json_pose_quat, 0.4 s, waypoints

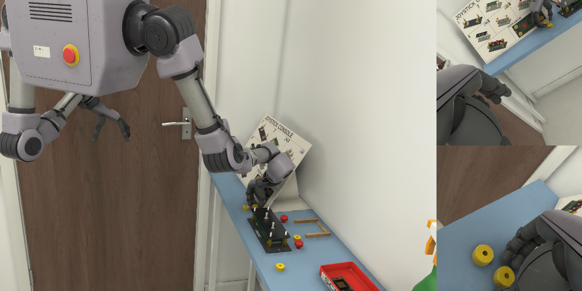R 474 -347 816, 0 0 -100, 62 79 0, 34, tips 15 22 124, 23 71 125, 5 72 125, -11 40 66, -27 38 59. L 320 190 1019, 0 0 -100, -70 72 0, 96, tips 15 12 123, 26 -105 124, 5 -106 125, -16 -106 122, -40 -102 103. Base. Camera -721 -684 1484, 87 37 -34, 41 -91 6
{"right": {"position": [0.474, -0.347, 0.816], "rotation": [0.001, -0.328, -0.945, 0.000], "gripper": 0.034, "thumb": [0.015, 0.022, 0.124], "index": [0.023, 0.071, 0.125], "middle": [0.005, 0.072, 0.125], "ring": [-0.011, 0.040, 0.066], "little": [-0.027, 0.038, 0.059]}, "left": {"position": [0.320, 0.190, 1.019], "rotation": [0.001, 0.376, -0.927, 0.002], "gripper": 0.096, "thumb": [0.015, 0.012, 0.123], "index": [0.026, -0.105, 0.124], "middle": [0.005, -0.106, 0.125], "ring": [-0.016, -0.106, 0.122], "little": [-0.040, -0.102, 0.103]}, "base": [0.000, 0.000, 0.000]}

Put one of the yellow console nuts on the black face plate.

{"right": {"gripper": 0.023, "thumb": [0.015, 0.027, 0.124], "index": [0.022, 0.065, 0.125], "middle": [0.005, 0.066, 0.125], "ring": [-0.011, 0.040, 0.065], "little": [-0.027, 0.037, 0.058]}}
